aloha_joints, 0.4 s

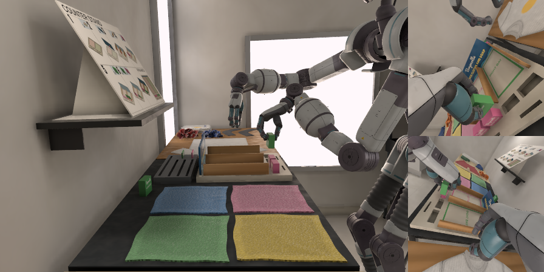R joints 64 63 -51 97 99 -66 -48, 661 -340 178, 0 0 -100, 34 94 0, 25, tips 21 35 153, 30 81 155, 6 81 155. L joints 34 -7 -55 110 -48 -116 19, 519 -106 148, 8 55 -83, -99 0 -10, 22, tips 22 -35 153, 29 -77 154, 5 -77 154. Torso joints 527. Base. Camera 721 1390 434, 7 -98 -18, -100 -6 -4
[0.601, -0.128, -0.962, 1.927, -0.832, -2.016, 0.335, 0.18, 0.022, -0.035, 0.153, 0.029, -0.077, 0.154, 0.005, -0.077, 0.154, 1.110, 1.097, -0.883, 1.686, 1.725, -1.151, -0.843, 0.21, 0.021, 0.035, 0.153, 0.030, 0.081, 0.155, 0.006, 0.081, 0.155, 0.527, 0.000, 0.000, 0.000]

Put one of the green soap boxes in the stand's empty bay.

[0.600, -0.127, -0.962, 1.929, -0.831, -2.016, 0.334, 0.06, 0.021, -0.053, 0.148, 0.030, -0.067, 0.151, 0.006, -0.068, 0.151, 1.116, 1.075, -0.889, 1.699, 1.699, -1.147, -0.808, 0.21, 0.021, 0.036, 0.153, 0.030, 0.082, 0.155, 0.006, 0.081, 0.155, 0.527, -0.002, -0.016, 0.000]
